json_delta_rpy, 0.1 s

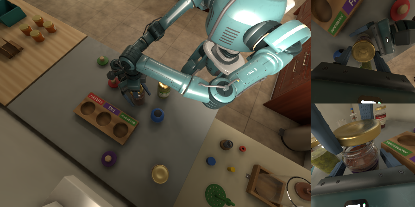R 542 47 915, -18 95 -26, 98 18 -1, 96. L 550 30 997, 0 0 -100, -47 -88 0, 65. Base. Camera 641 341 1571, -22 -33 -92, -88 47 4

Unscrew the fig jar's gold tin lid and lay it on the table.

{"right": {"position": {"x": 0.7, "y": -3.5, "z": 4.2}}, "left": {"position": {"x": -0.2, "y": 12.7, "z": 5.7}, "rotation": {"roll": 0.0, "pitch": 0.0, "yaw": -2.8}, "grip": 0.50}}
